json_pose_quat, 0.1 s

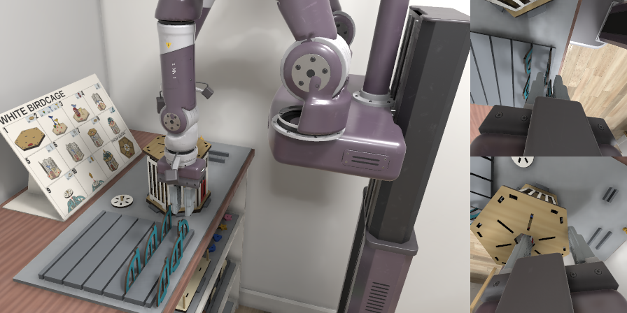R 423 -43 178, 1 -1 -100, 51 -86 1, 68. L 315 171 112, -1 0 -100, -100 0 1, 20. Base. Camera 29 847 625, 22 -86 -46, -96 -27 4
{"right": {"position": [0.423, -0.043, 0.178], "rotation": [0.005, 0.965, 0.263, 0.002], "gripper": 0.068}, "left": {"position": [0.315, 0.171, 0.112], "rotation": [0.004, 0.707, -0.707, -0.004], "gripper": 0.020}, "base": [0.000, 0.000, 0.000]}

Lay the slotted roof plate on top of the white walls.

{"right": {"position": [0.422, -0.042, 0.176], "rotation": [0.005, 0.964, 0.266, 0.005], "gripper": 0.028}, "left": {"position": [0.314, 0.171, 0.113]}}
